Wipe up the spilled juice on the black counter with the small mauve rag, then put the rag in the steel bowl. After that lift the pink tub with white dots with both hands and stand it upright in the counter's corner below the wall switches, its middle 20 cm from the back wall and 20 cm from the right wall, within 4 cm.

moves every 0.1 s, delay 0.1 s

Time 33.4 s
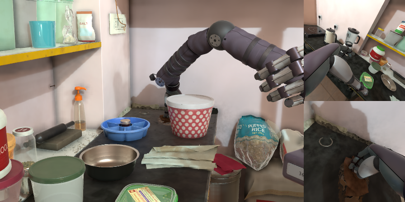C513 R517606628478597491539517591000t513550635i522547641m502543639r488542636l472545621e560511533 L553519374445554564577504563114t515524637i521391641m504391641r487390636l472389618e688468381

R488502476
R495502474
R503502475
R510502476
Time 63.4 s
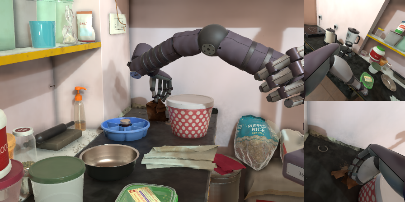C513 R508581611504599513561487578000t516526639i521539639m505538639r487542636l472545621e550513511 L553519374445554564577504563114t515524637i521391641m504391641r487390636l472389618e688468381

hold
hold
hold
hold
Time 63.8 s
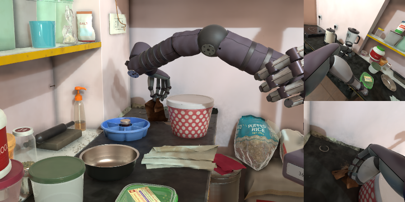C513 R507581611504599513561487578000t516526639i521539639m505538639r487542636l472545621e550514511 L553519374445554564577504563114t515524637i521391641m504391641r487390636l472389618e688468381

hold
hold
R502499499
hold
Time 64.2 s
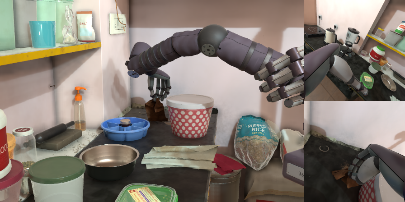C513 R507581611504599513561487578000t516526639i521539639m505538639r487542636l472545621e550514511 L553519374445554564577504563114t515524637i521391641m504391641r487390636l472389618e688468381

hold
R502498500
hold
hold
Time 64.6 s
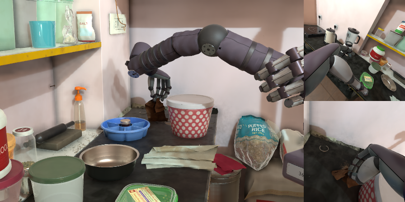C513 R508581610504599513561487578000t516526639i521539639m505538639r487542636l472545621e550513511 L553519374445554564577504563114t515524637i521391641m504391641r487390636l472389618e688468381

R505505502496500501500
R509512504492500502500
R515523509486500504500
R520530512481500506500
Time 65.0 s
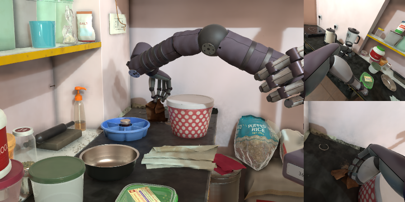C513 R509584611502600507561493579000t516526639i521539639m505538639r487542636l472545621e551513514 L553519374445554564577504563114t515524637i521391641m504391641r487390636l472389618e688468381

R523533513481500506500
R525532513483500506500
R526529512489500504500
R527526511
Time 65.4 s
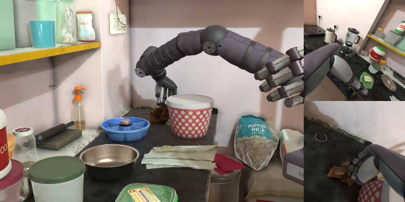C513 R516595614496599488561512578000t516526639i521539639m505538639r487542636l472545621e554514525 L553519374445554564577504563114t515524637i521391641m504391641r487390636l472389618e688468381

R528524511
R528523511
R526521513
R521518514
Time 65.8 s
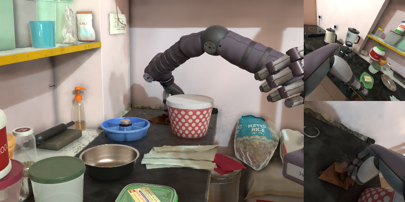C513 R524603618496599486561514578000t516526639i521539639m505538639r487542636l472545621e555514527 L553519374445554564577504563114t515524637i521391641m504391641r487390636l472389618e688468381

R511512516
R500506516
R488502513
R481500507
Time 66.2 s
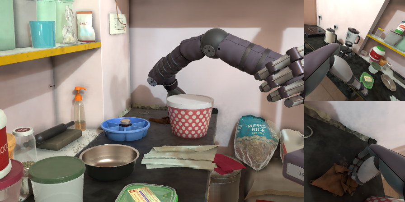C513 R526606622496599486561514578000t516526639i521539639m505538639r487542636l472545621e555518531 L553519374445554564577504563114t515524637i521391641m504391641r487390636l472389618e688468381

R476499499
R476499493
R477499487
R480499483
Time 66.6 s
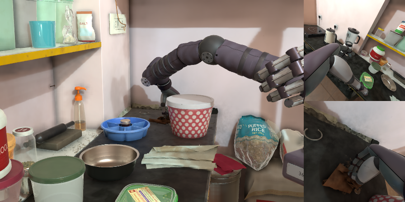C513 R518606622496599486561513578000t516526639i521539639m505538639r487542636l472545621e553523532 L553519374445554564577504563114t515524637i521391641m504391641r487390636l472389618e688468381

R484499479
R490499477
R500499477
R508498479
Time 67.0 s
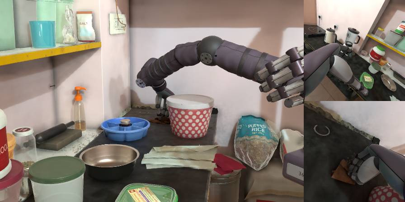C513 R514606615496599486561514578000t516526639i521539639m505538639r487542636l472545621e552522527 L553519374445554564577504563114t515524637i521391641m504391641r487390636l472389618e688468381

R518498486
R523499493
R526499500
R526499506
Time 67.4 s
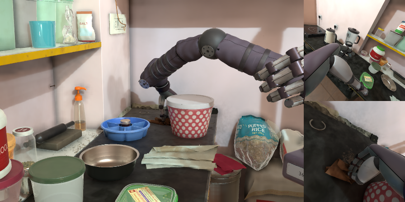C513 R519606612496599486561514578000t516526639i521539639m505538639r487542636l472545621e553516523 L553519374445554564577504563114t515524637i521391641m504391641r487390636l472389618e688468381

R525498512
R523499517
R518499521
R512499523
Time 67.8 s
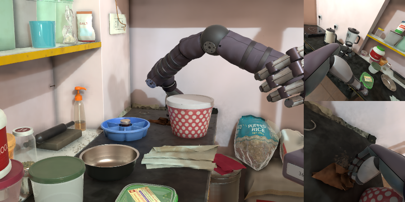C513 R526606616496599486561514578000t516526639i521539639m505538639r487542636l472545621e554514526 L553519374445554564577504563114t515524637i521391641m504391641r487390636l472389618e688468381

R502498522
R493499519
R484499513
R479499506
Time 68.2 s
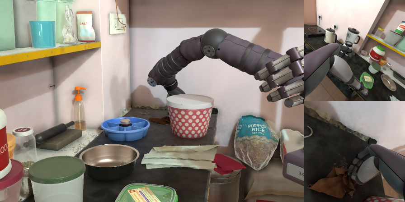C513 R525606622496599486561513578000t516526639i521539639m505538639r487542636l472545621e555519531 L553519374445554564577504563114t515524637i521391641m504391641r487390636l472389618e688468381

R476499499
R476499493
R478499487
R481499482
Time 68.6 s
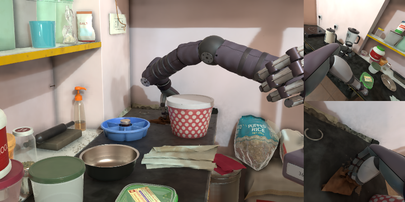C513 R518606622496599486561513578000t516526639i521539639m505538639r487542636l472545621e553523532 L553519374445554564577504563114t515524637i521391641m504391641r487390636l472389618e688468381

R486498478
R491498476
R501499477
R510499480
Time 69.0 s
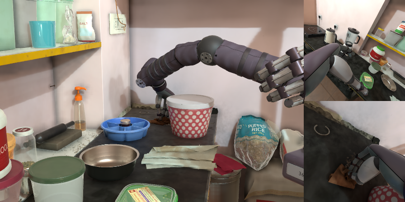C513 R514606615496599486561514578000t516526639i521539639m505538639r487542636l472545621e552521527 L553519374445554564577504563114t515524637i521391641m504391641r487390636l472389618e688468381

R519499487
R524498494
R526498502
R526499508
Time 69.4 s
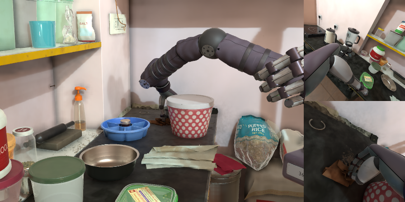C513 R520606612496599486561514578000t516526639i521539639m505538639r487542636l472545621e553515523 L553519374445554564577504563114t515524637i521391641m504391641r487390636l472389618e688468381

R525499513
R522499517
R517498521
R510498523
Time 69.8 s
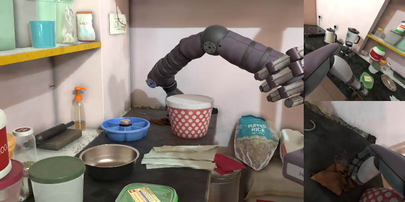C513 R526606616496599486561514578000t516526639i521539639m505538639r487542636l472545621e554514526 L553519374445554564577504563114t515524637i521391641m504391641r487390636l472389618e688468381

R500499522
R491499519
R483499512
R479499505
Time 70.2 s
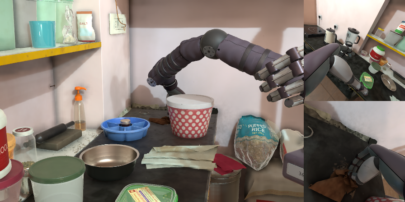C513 R525606623496599486561514578000t516526639i521539639m505538639r487542636l472545621e555519531 L553519374445554564577504563114t515524637i521391641m504391641r487390636l472389618e688468381

R476499497
R476499491
R478499485
R481499483
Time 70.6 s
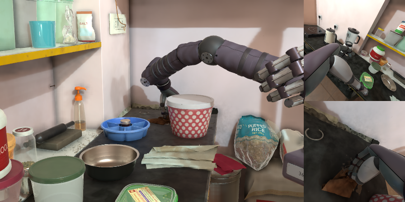C513 R517606621496599486561513578000t516526639i521539639m505538639r487542636l472545621e553523532 L553519374445554564577504563114t515524637i521391641m504391641r487390636l472389618e688468381

R487498486
hold
hold
R501499499
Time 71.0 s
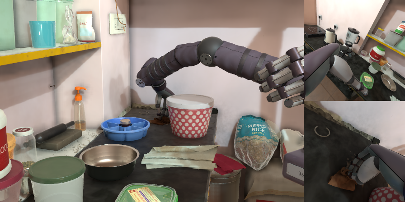C513 R514606618496599486561513578000t516526639i521539639m505538639r487542636l472545621e552524530 L553519374445554564577504563114t515524637i521391641m504391641r487390636l472389618e688468381

hold
hold
R499499495
R498499492
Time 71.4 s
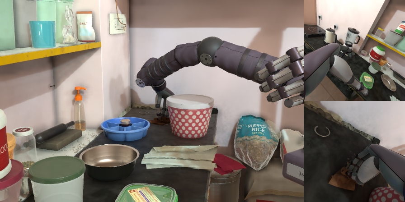C513 R514606618496599486561514578000t516526639i521539639m505538639r487542636l472545621e552523530 L553519374445554564577504563114t515524637i521391641m504391641r487390636l472389618e688468381

R498499492
hold
hold
hold
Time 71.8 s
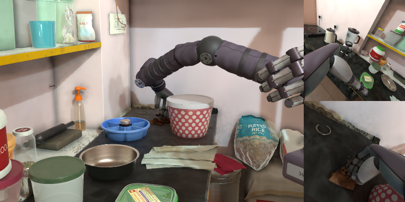C513 R513606616496599486561514578000t516526639i521539639m505538639r487542636l472545621e552523528 L553519374445554564577504563114t515524637i521391641m504391641r487390636l472389618e688468381

R504499497
R508499494
R515499491
R521499490
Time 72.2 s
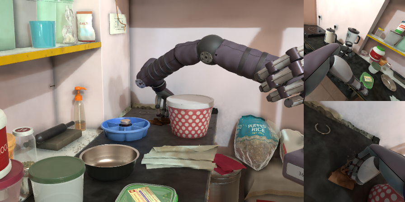C513 R515606614496599486561514578000t516526639i521539639m505538639r487542636l472545621e552521527 L553519374445554564577504563114t515524637i521391641m504391641r487390636l472389618e688468381

R525500494
R527499500
R528499507
R528499511
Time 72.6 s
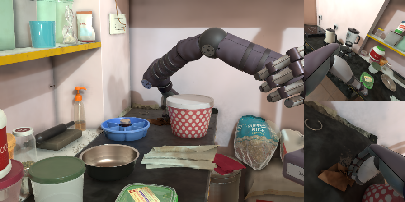C513 R522606614495599486561514578000t516526639i521539639m505538639r487542636l472545621e553515524 L553519374445554564577504563114t515524637i521391641m504391641r487390636l472389618e688468381

R527499513
R526499515
R523498519
R520498521
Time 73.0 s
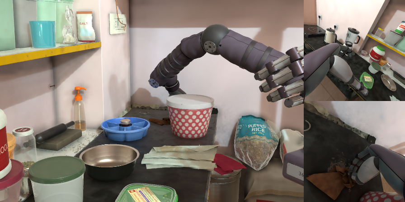C513 R530606618496599486561514578000t516526639i521539639m505538639r487542636l472545621e555513527 L553519374445554564577504563114t515524637i521391641m504391641r487390636l472389618e688468381

R512499522
R503499520
R492499513
R484499505
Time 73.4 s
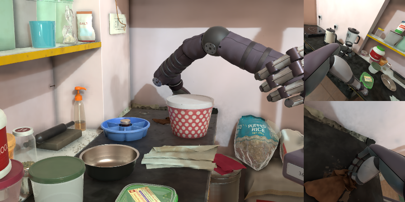C513 R532606624496599486561514578000t516526639i521539639m505538639r487542636l472545621e556516531 L553519374445554564577504563114t515524637i521391641m504391641r487390636l472389618e688468381

R479499496
R478499488
R481499482
R486498479
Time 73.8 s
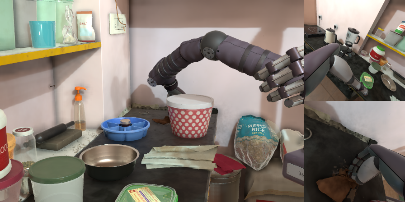C513 R525606622496599486561514578000t516526639i521539639m505538639r487542636l472545621e555519531 L553519374445554564577504563114t515524637i521391641m504391641r487390636l472389618e688468381

R496499478
R504499480
R514499488
R521498498
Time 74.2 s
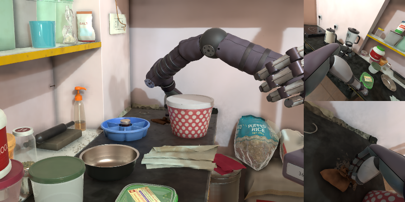C513 R525606616496599486561514578000t516526639i521539639m505538639r487542636l472545621e554515526 L553519374445554564577504563114t515524637i521391641m504391641r487390636l472389618e688468381

R524499507
R525499514
R521499518
R515499520
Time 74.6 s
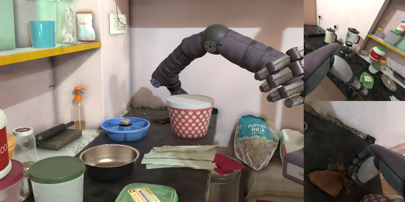C513 R532606619496599486561514578000t516526639i521539639m505538639r487542636l472545621e556513527 L553519374445554564577504563114t515524637i521391641m504391641r487390636l472389618e688468381

R504499519
R494499516
R485499507
R479498499
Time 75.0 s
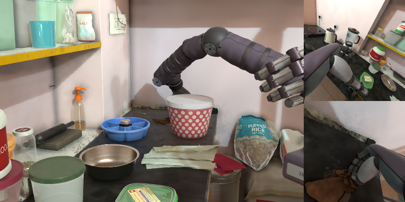C513 R531606624496599486561514578000t516526639i521539639m505538639r487542636l472545621e556517531 L553519374445554564577504563114t515524637i521391641m504391641r487390636l472389618e688468381

R477498491
R476498486
R477496483
R477492481
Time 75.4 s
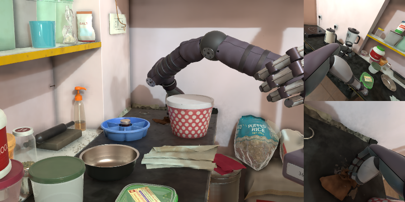C513 R524606621496599486561513578000t516526639i521539639m505538639r487542636l472545621e554519530 L553519374445554564577504563114t515524637i521391641m504391641r487390636l472389618e688468381

R476483481501500500500
R475472480502500500500
R474460479506500500500
R474450477511499501500
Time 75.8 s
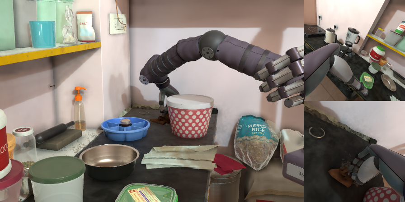C513 R516599616496599488561512578000t516526639i521539639m505538639r487542636l472545621e553517526 L553519374445554564577504563114t515524637i521391641m504391641r487390636l472389618e688468381

R474444475514499501500
R474442475516499501500
R478449478515500501500
R482459483512500501500
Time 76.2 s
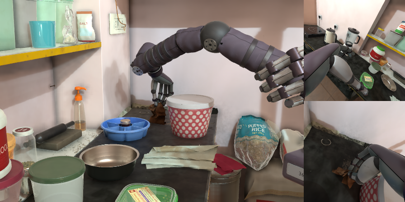C513 R507583609495600504561500580000t516526639i521539639m505538639r487542636l472545621e552509514 L553519374445554564577504563114t515524637i521391641m504391641r487390636l472389618e688468381

R490474489508500500500
R495486494504500500500
hold
hold
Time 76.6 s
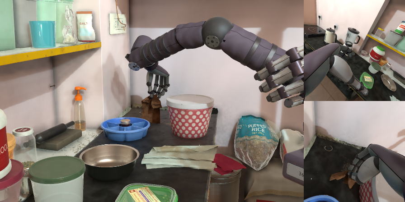C513 R504577607495599511561494579000t516526639i521539639m505538639r487542636l472545621e552508509 L553519374445554564577504563114t515524637i521391641m504391641r487390636l472389618e688468381

R501498500
hold
hold
hold
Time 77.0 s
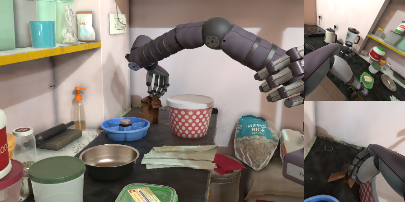C513 R504576607495599511561494579000t516526639i521539639m505538639r487542636l472545621e552508509 L553519374445554564577504563114t515524637i521391641m504391641r487390636l472389618e688468381

hold
hold
hold
hold
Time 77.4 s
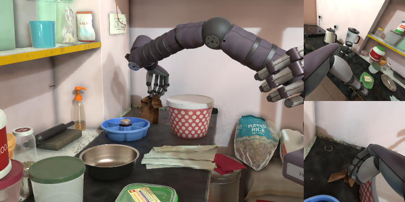C513 R504576607495599511561494579000t516526639i521539639m505538639r487542636l472545621e552508509 L553519374445554564577504563114t515524637i521391641m504391641r487390636l472389618e688468381

hold
hold
hold
hold
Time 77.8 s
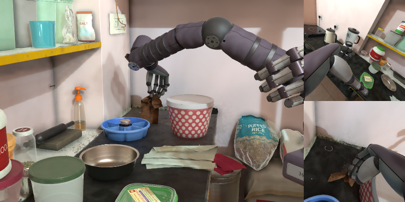C513 R504576607495599511561494579000t516526639i521539639m505538639r487542636l472545621e552508509 L553519374445554564577504563114t515524637i521391641m504391641r487390636l472389618e688468381

hold
hold
hold
hold
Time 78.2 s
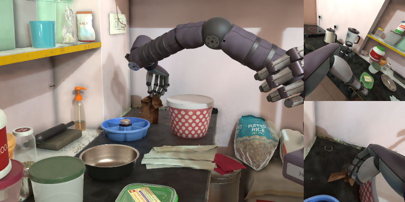C513 R504576607495599511561494579000t516526639i521539639m505538639r487542636l472545621e552508509 L553519374445554564577504563114t515524637i521391641m504391641r487390636l472389618e688468381

hold
hold
hold
hold
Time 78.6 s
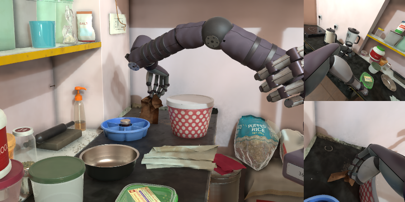C513 R504576607495599511561494579000t516526639i521539639m505538639r487542636l472545621e552508509 L553519374445554564577504563114t515524637i521391641m504391641r487390636l472389618e688468381

hold
hold
hold
hold
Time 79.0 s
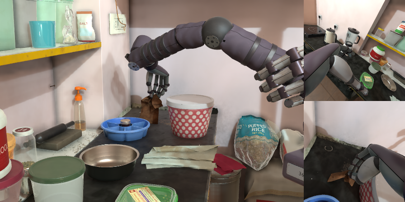C513 R504576607495599511561494579000t516526639i521539639m505538639r487542636l472545621e552508509 L553519374445554564577504563114t515524637i521391641m504391641r487390636l472389618e688468381

hold
hold
hold
hold
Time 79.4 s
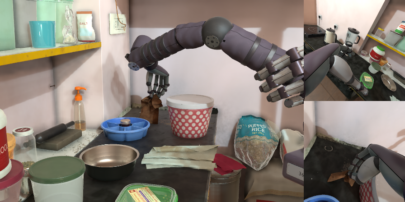C513 R504576607495599511561494579000t516526639i521539639m505538639r487542636l472545621e552508509 L553519374445554564577504563114t515524637i521391641m504391641r487390636l472389618e688468381

hold
hold
R503503499497500498500
R506507497493500496500
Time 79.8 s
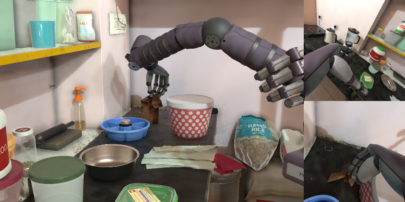C513 R504576607495599510561495579000t516526639i521539639m505538639r487542636l472545621e552508509 L553519374445554564577504563114t515524637i521391641m504391641r487390636l472389618e688468381

R509514496487500492500
R512520495482500490500
R513524494479500488500
R515526494478500488500
